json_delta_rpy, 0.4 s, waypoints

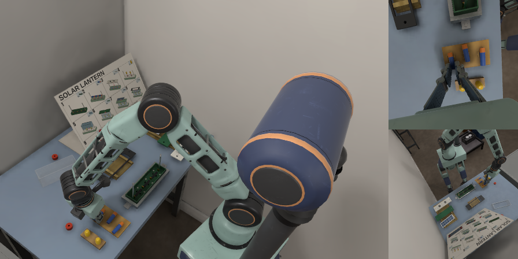R 411 247 28, 7 -20 -98, -95 -31 0, 12. Base. Camera -92 490 1025, 41 -59 -70, -72 -68 15

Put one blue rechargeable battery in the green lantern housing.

{"arm": {"position": {"x": 4.2, "y": -12.5, "z": 48.4}, "rotation": {"roll": 0.0, "pitch": 0.2, "yaw": -0.2}, "grip": 0.00}, "base": {"forward": -0.3, "left": 0.2, "turn_left": 0.0}}
